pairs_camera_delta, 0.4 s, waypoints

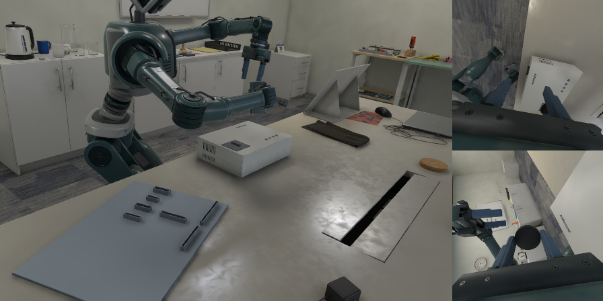R 97 -196 1381, -16 -11 98, 2 99 12, 50. L 103 -296 1494, -19 94 27, 73 32 -60, 66. Base. Camera 578, 7 -92 -40

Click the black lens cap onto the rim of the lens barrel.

R: position x=+11 y=-25 z=+57 rotation rx=+5.7 ry=+2.9 rz=+5.3 grip=-7 | L: position x=+7 y=-3 z=-46 rotation rx=+1.6 ry=-33.6 rz=-14.0 | base forward=+0 left=+0 turn_left=+0.0
